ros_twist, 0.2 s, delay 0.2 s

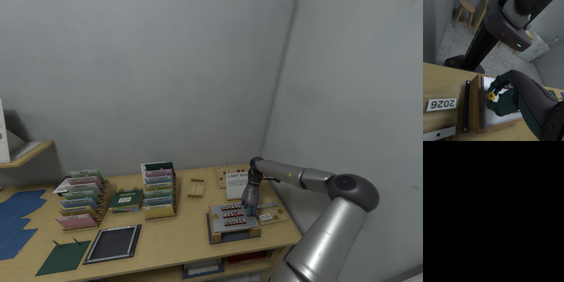R 426 -81 110, -1 2 -100, -91 42 2, 17, tips 15 31 124, 24 63 125, 6 63 125, -10 42 56, -22 42 51. Base. Camera 32 146 785, 84 -6 -54, -7 -100 0

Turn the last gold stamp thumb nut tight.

twist: {linear: {x: 0.000, y: 0.001, z: -0.003}, angular: {x: 0.00, y: 0.01, z: -0.02}}
gripper: {position: 0.033}
thumb: {thumb_x: 0.003, thumb_y: -0.033, thumb_z: 0.000}
index: {index_x: 0.000, index_y: 0.031, index_z: 0.000}
middle: {middle_x: 0.000, middle_y: 0.034, middle_z: -0.004}
ring: {ring_x: 0.001, ring_y: -0.001, ring_z: 0.017}
little: {little_x: -0.003, little_y: 0.002, little_z: 0.012}
cmd_vel: {linear: {x: 0.000, y: 0.000}, angular: {z: 0.00}}
